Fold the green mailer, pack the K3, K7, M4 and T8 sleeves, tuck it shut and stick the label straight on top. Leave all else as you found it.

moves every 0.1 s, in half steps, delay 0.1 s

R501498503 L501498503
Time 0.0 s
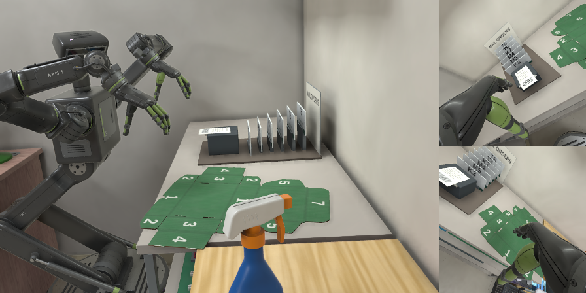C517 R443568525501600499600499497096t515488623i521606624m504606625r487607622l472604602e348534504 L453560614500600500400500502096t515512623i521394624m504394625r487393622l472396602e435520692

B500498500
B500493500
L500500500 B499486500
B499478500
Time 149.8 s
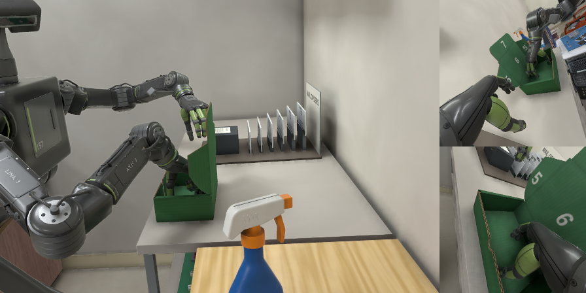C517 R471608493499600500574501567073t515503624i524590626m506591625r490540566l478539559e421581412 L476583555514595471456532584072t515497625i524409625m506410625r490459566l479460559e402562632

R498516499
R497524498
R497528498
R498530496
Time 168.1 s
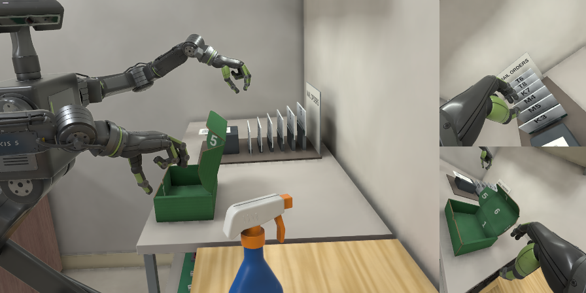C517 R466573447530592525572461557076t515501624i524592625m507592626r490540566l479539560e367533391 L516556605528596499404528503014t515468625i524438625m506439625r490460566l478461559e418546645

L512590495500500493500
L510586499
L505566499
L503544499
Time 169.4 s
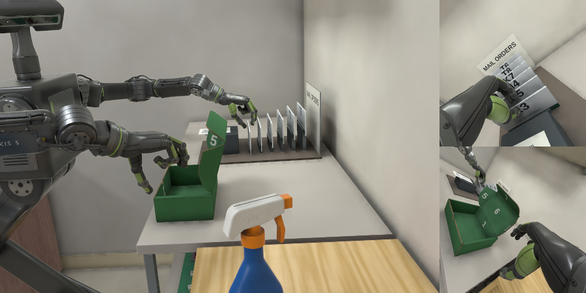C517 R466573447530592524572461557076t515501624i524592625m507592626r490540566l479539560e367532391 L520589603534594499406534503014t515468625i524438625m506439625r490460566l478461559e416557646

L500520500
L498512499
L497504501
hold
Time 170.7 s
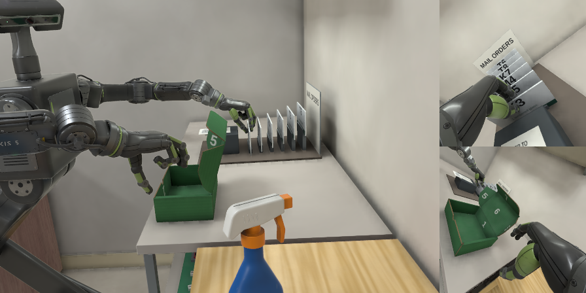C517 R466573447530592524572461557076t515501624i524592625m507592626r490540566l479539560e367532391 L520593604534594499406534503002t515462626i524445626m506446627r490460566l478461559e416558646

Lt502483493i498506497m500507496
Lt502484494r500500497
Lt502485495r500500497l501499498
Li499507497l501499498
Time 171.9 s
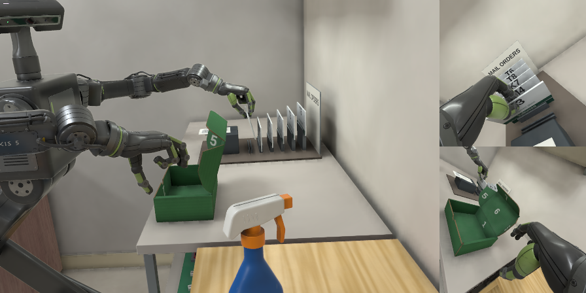C517 R466573447530592524572461557076t515501624i524592625m507592626r490540566l479539560e367533391 L519577603534594499406534503000t515460624i524445626m507446625r490459557l478459552e417553646

L450440459501500505500
L431474444501500510500
L421492436501500510500r500498499
L420498435501502510500
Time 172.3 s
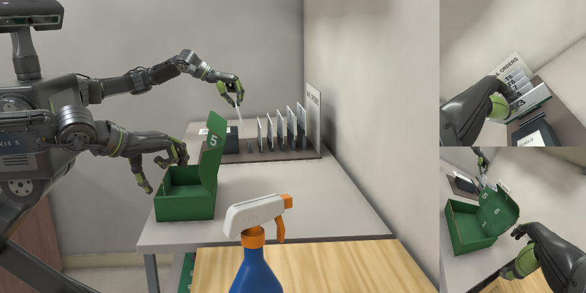C517 R466573447530592524572461557076t515501624i524592625m507592626r490540566l479539560e367532391 L508567593530595499405530503000t515460624i524445626m507446625r490458556l478458551e417549646

L421502433500502512500
L421502433500500512500e518488489
Re500504500 L421502433500500512500e523486484
L422502434500500512500e531488479
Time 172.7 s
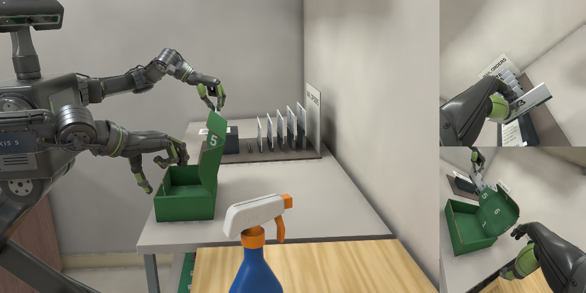C517 R466572447530592524572461557076t515501624i524592625m507592626r490540566l479539560e367532391 L491567578523597500403523504000t515460624i524445626m507446625r490457556l478458551e419547644

L427502430499500509500e541492468
L434500422499500506500e553490457
L446504413501502503500e566490439
L461506408501502498500e572492424
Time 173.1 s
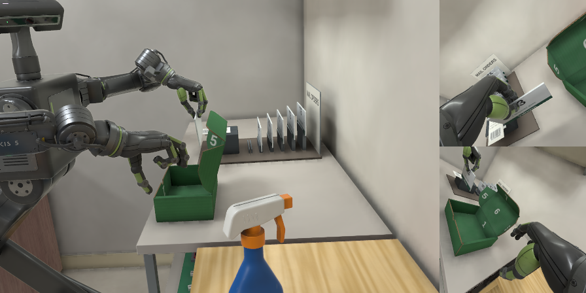C517 R466572447530592524572461557076t515501624i524592625m507592626r490540566l479539560e367533390 L476568562518598499402518504000t515460624i524445626m507446625r490457556l478458551e428545638

L475506403500500493500e573492410
L485506399497500489500e567490400
L490508397498500487500e556468399
L492506398498500487500e543442398
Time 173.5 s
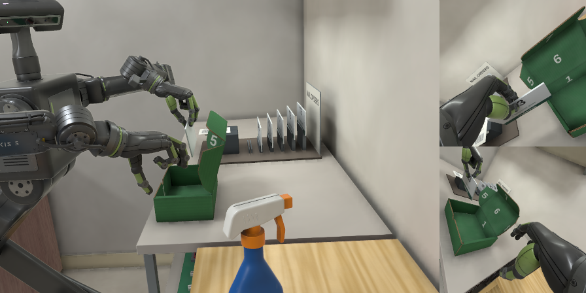C517 R466573447530592524572461557076t515501624i524592625m507592626r490540566l479539560e366533391 L472569540524597499403524504000t515460624i524445626m507446625r490457556l478458551e443543619

L491506400499500486500e532430393
L491506400499500486500e523438388
L491506400498500487500e513450385
L492508403498500487500e510478388
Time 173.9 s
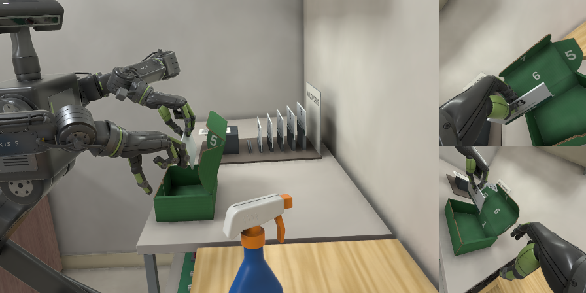C517 R466573447530592524572461557076t515501624i524592625m507592626r490540566l479539560e367533391 L471571517534594499406534504000t515460624i524445626m507446625r490457556l478458551e451530596

L497518410499502486500e506502395
L505530424497502485500
L517548454497500485500
L525562485499500486500
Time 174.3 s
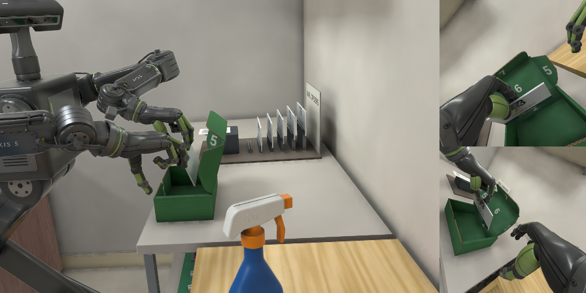C517 R466573446530592525572461557076t515501624i524592625m507592626r490540566l479539560e367533391 L472576499544590498410544504000t515460624i524445626m507446625r490457556l478458551e453529574

L528564500498500487500
L525560501497500489500
L521552500498500492500
L515540502
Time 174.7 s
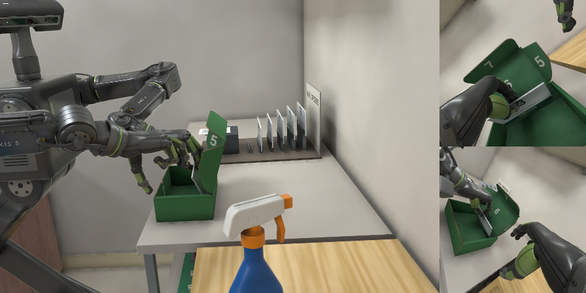C517 R466573447530592524572461557076t515501624i524592625m507592626r490540566l479539560e367533391 L478590498552586498414552504000t515460624i524445626m507446625r490457556l478458551e454537570

L508522502
hold
hold
L496496502501500498500
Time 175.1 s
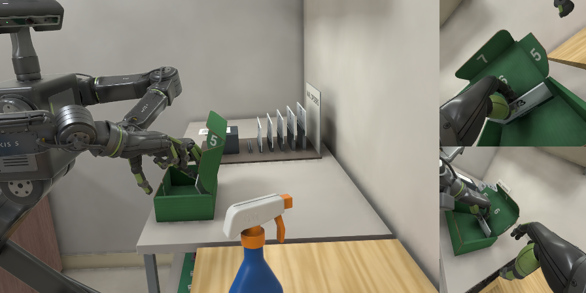C517 R466573447530592525572461557076t515501624i524592625m507592626r490540566l479539560e367533391 L480594498552585498415552504000t515460624i523445625m507445625r490457556l478458551e454541570

hold
L499498502
Lt500489496i499505498m499505498
Lt500496499i500502499m500502499
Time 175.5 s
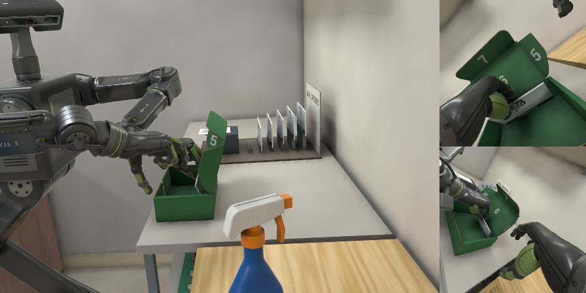C517 R466573447530592525572461557076t515501624i524592625m507592626r490540566l479539560e367533391 L480594498553585498415553504000t515460624i523445625m507445625r490457556l478458551e454541569

Lt500501500i500499500m500499500
Lt500503500i500497500m500497500
Lt500505500i500495500m500495500
Lt500512500i500489500m500489500r500502504l501502503
Lt500510500i500492500m500492500l501503504
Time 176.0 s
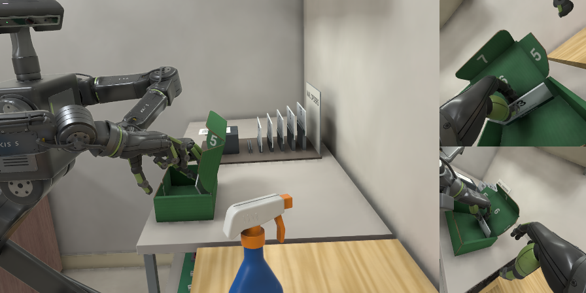C517 R466573447530592525572461557076t515501624i524592625m507592626r490540566l479539560e367533391 L480594498553585498415553504008t515464625i524441625m507441625r490457556l478458551e454541569

Lm499495500r500502507l500501503
Lt500502500r500501504l500500502
Lr500500504l500500502
Lr500500502
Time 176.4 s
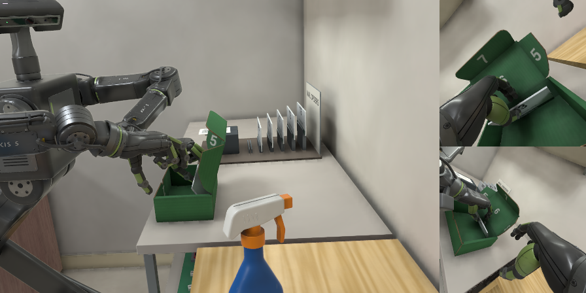C517 R466573447530592525572461557076t515501624i524592625m507592626r490540566l479539560e367533391 L480594498553585498415553504024t515473625i524434625m506434626r490459563l478460555e454541569

L492496502499500502500r500500502l500500502
L487494502500500504500r500500502
L482498503499500509500l500500502
L479506504500500512500
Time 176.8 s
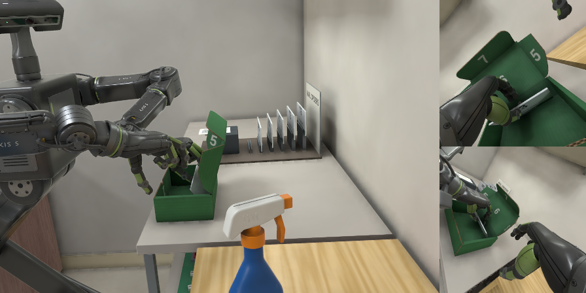C517 R466573447530592525572461557076t515501624i524592625m507592626r490540566l479539560e367533391 L479594498552586498414552504024t515473625i524434625m506434626r490459565l478460557e454541570

L477514503501500514500l501501502
L477518503501500514500r500501500
L480522502501500519500
L485524503502500524500
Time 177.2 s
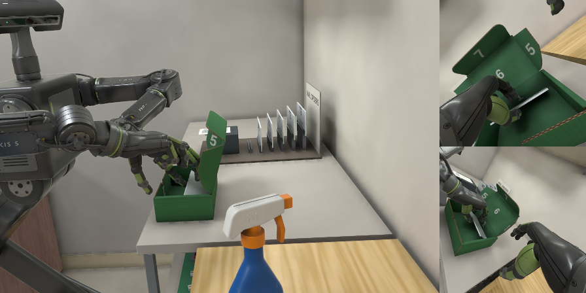C517 R466573447530592525572461557076t515501624i524592625m507592626r490540566l479539560e367533391 L474597498541591498409541504024t515473625i524434625m506434626r490460566l479461560e455543570

L489524503502500529500
L491524504500500528500
L489520503501500526500e500508507
L487512502502500524500e501500503
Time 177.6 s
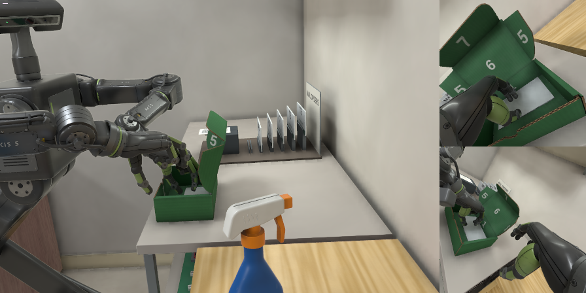C517 R466573447530592525572461557076t515501624i524592625m507592626r490540566l479539560e367533391 L471603498522598499403522504024t515473625i524434625m506434626r490460566l479461560e455547573

L483502502501500522500
L482494503502500517500
L485466505499500509500
L489442507
